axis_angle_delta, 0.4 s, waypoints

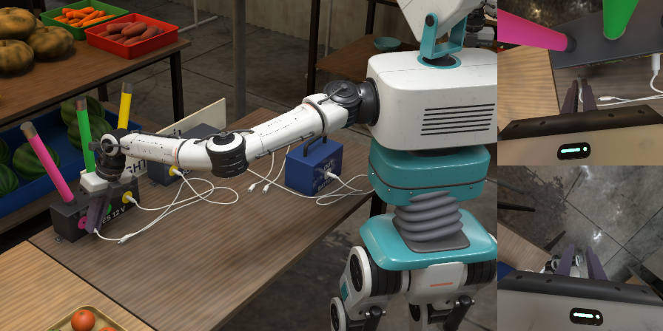R 451 -281 232, 0 0 -100, -35 -94 0, 30. L 104 859 56, 0 34 -94, 64 -73 -26, 10. Base. Camera -1239 670 1068, 83 -14 -54, -16 -99 0

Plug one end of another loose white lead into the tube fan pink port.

right position: 0.0 -0.1 0.0; rotation: -0.19 -0.98 0.10 0.5
left position: 0.5 0.1 0.0; rotation: 0.03 -0.47 0.88 1.0; gripper: 0.0
base: 0.0 0.0 0.0
